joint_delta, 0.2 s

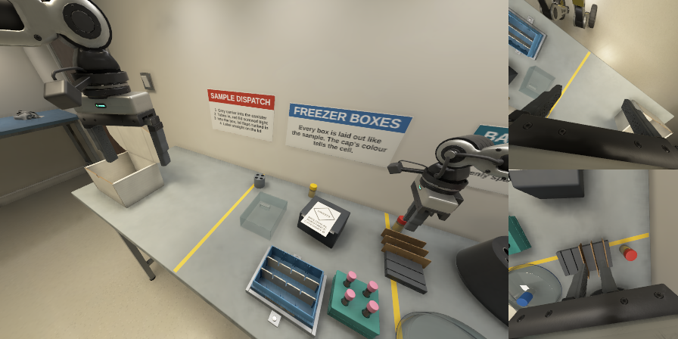R joints 107 59 -117 88 -80 78 -40, 476 -363 118, 0 1 -100, 91 -41 -1, 22. L joints -28 130 42 102 125 -89 36, 402 287 312, 0 0 -100, 0 100 0, 110. Torso joints 408. Base. Camera 128 11 481, 83 10 -55, 12 -99 0

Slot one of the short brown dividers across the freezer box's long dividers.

R465490501429499479440500
